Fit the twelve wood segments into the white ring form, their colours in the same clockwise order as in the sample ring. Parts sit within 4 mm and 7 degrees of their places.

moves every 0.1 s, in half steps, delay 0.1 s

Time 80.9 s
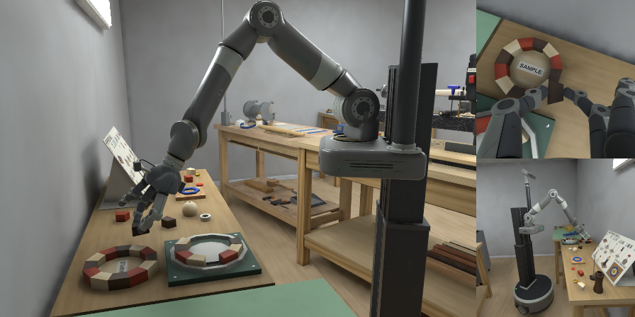C513 R432599491450584477451496587027t500474676i530617664m500524678r470613666e518464535

R597490450500514500500e540466464
R597494446500514500500e538472462
R595498446500514498500e537476450
R595498444500514498500e539480446
R597502442502516500500e537486446
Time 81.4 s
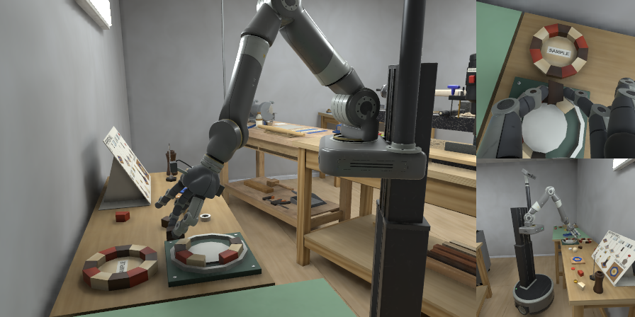C513 R462597475448584484465496594027t500474676i530617664m500524678r470613666e531453523

R595506444502516500500e534494444
R583512449500514500500
R568516457500510500500
R544520473500506498500
R521520488500504498500
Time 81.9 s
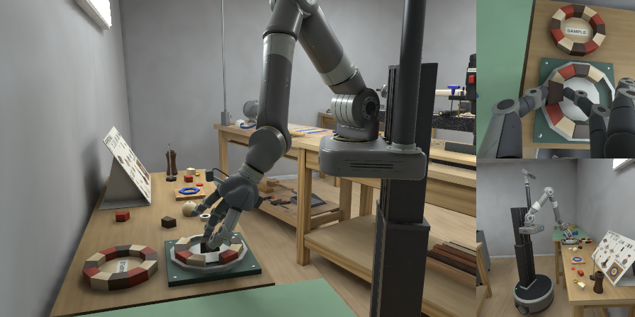C513 R482600463446584490476496597027t500474676i530617664m500524678r470613666e537453511

R506512495
hold
hold
hold
R500506500
R502514500
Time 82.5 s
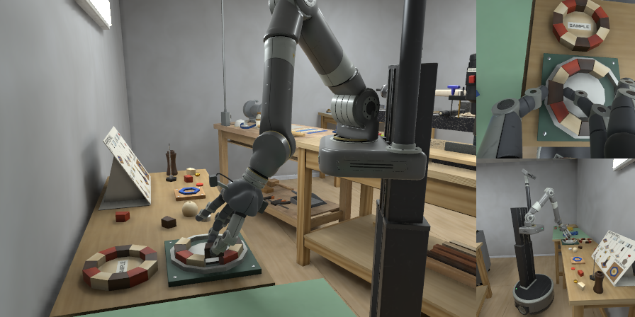C513 R483602462446584491477496597027t500474676i530617664m500524678r470613666e536455509

R500516502
R498512504
R499510506
R501512506
R500512504
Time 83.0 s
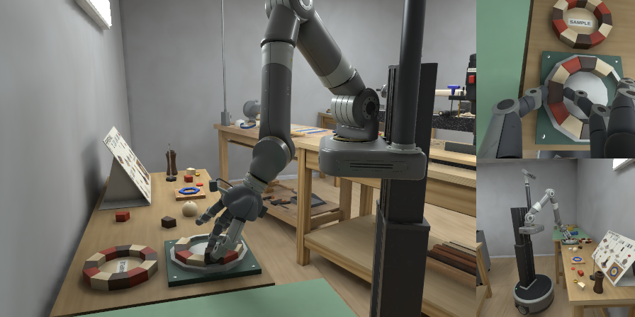C513 R483606463446584491477496597027t500474676i530617664m500524678r470613666e533458508

R500510502
R500510500
R500514500
R500514500
R500512500
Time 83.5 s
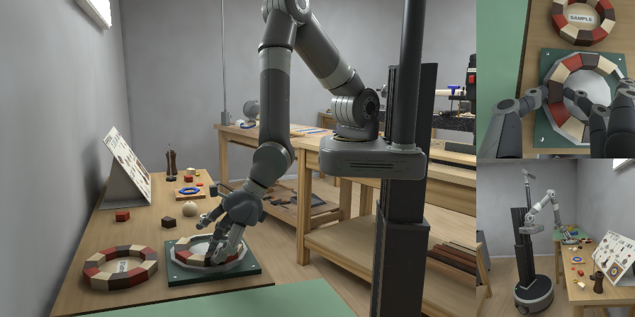C513 R483610463446584491477496597027t500474676i530617664m500524678r470613666e531461507

R500506500
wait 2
Rt500501500i500501499m500498500
R500498500t500501500i500501500m500499500
Rt500498500m500502500
R500498500t500497500i500501499m500503500
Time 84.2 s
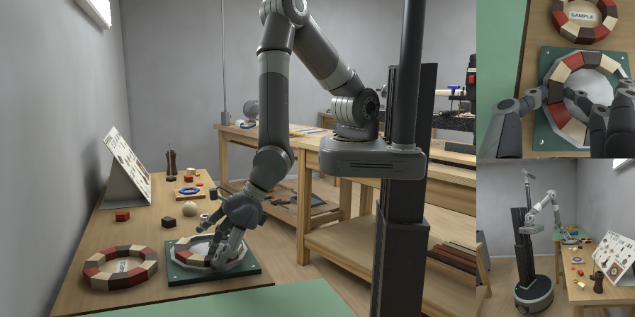C513 R483610463446584491477496597028t500474676i530616664m500525678r470613666e530461506

R500496500t500495500m500504500
R500492500t500492500i500502498m500508500r500503498
R500482502t500491500i500505496m500509500r500507495
R500472502i500506495r500509494
R502460500i500506495r500508494
